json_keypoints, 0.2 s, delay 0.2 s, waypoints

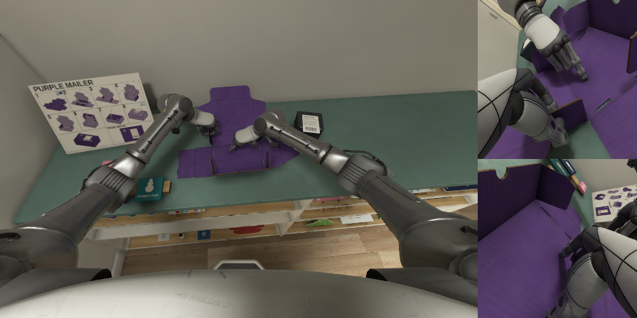R 658 -15 15, 21 5 -98, -13 99 3, 72, tips 9 -11 132, 17 108 135, 7 47 80, -11 43 72. L 708 133 65, 21 -2 -98, -10 99 -4, 0, tips 18 -42 122, 20 -56 122, 7 -49 67, -11 -46 60. Base. Head 0 55. Camera 127 1 703, 57 0 -82, 0 -100 0
{"right": {"points": [632.7, -21.1, 131.7, 663.7, -60.4, 13.3, 651.7, 31.1, 15.8], "thumb": [8.7, -10.7, 132.2], "index": [17.0, 108.5, 135.4], "middle": [6.5, 47.2, 80.3], "ring": [-10.7, 43.1, 71.8]}, "left": {"points": [682.3, 136.0, 182.1, 706.8, 143.4, 64.5, 708.7, 123.5, 65.3], "thumb": [18.3, -41.9, 121.6], "index": [19.9, -55.7, 122.3], "middle": [6.9, -48.9, 67.0], "ring": [-10.8, -46.4, 59.8]}, "base": [0.0, 0.0, 0.000], "head": [0.000, 0.963]}

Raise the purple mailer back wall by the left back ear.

{"right": {"points": [633.6, -22.9, 121.2, 662.8, -55.2, 3.0, 652.8, 20.7, 4.6], "thumb": [9.7, -5.3, 133.3], "index": [18.7, 98.1, 138.0], "middle": [6.6, 46.6, 80.4]}, "left": {"points": [629.3, 128.4, 169.8, 686.2, 139.5, 64.3, 688.0, 119.6, 65.1], "thumb": [20.3, -60.8, 112.5], "index": [23.8, -37.7, 111.3], "middle": [6.9, -49.4, 67.5], "ring": [-10.8, -46.7, 59.6]}, "base": [-0.1, -0.1, -0.001], "head": [0.011, 0.958]}
